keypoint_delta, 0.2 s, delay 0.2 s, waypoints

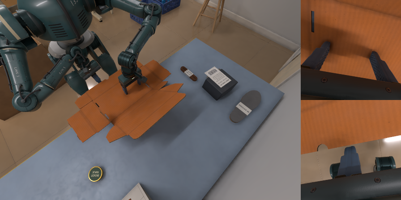R -300 713 508, 38 90 -23, -72 13 -69, 0. L -103 681 451, 1 100 0, -74 0 -67, 81. Base. Camera 1476, -1 88 48, 100 1 0

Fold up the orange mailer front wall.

R503494494515490490516491489 L499513499499502500506499506 B500500500
